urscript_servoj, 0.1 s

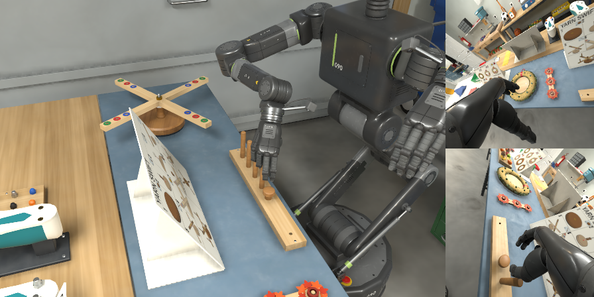R joints 77 12 -83 101 50 -68 43, 432 119 127, -1 0 -100, 67 74 -1, 42, tips 15 18 124, 24 76 125, 6 76 125, -10 40 65, -21 39 59. L joints 102 92 -59 116 83 -97 37, 362 465 384, 0 0 -100, -96 -29 0, 96, tips 15 12 123, 21 -106 124, 4 -106 125, -13 -107 122, -28 -104 102. Torso joints 262. Base. Camera 990 866 852, -39 -72 -58, -88 47 0
servoj([1.3405, 0.2077, -1.4519, 1.7626, 0.8775, -1.1840, 0.7475]) # right
rq_move(143) # right
set_thumb([0.015, 0.018, 0.124]) # right
set_index([0.024, 0.076, 0.125]) # right
set_middle([0.006, 0.076, 0.125]) # right
set_ring([-0.010, 0.040, 0.065]) # right
set_little([-0.021, 0.039, 0.059]) # right
servoj([1.7876, 1.5976, -1.0332, 2.0164, 1.4440, -1.6907, 0.6508]) # left
rq_move(0) # left
set_thumb([0.015, 0.012, 0.123]) # left
set_index([0.021, -0.106, 0.124]) # left
set_middle([0.004, -0.106, 0.125]) # left
set_ring([-0.013, -0.107, 0.122]) # left
set_little([-0.028, -0.104, 0.102]) # left
set_torso([0.262])
set_base([0.000, 0.000, 0.0000])

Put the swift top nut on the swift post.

servoj([1.2946, 0.2083, -1.4834, 1.7445, 0.8208, -1.1409, 0.7531]) # right
rq_move(133) # right
set_thumb([0.015, 0.016, 0.124]) # right
set_index([0.024, 0.077, 0.125]) # right
set_middle([0.006, 0.077, 0.125]) # right
set_ring([-0.010, 0.040, 0.066]) # right
set_little([-0.022, 0.039, 0.060]) # right
servoj([1.7873, 1.5983, -1.0337, 2.0156, 1.4444, -1.6895, 0.6498]) # left
set_base([0.000, 0.000, 0.0002])
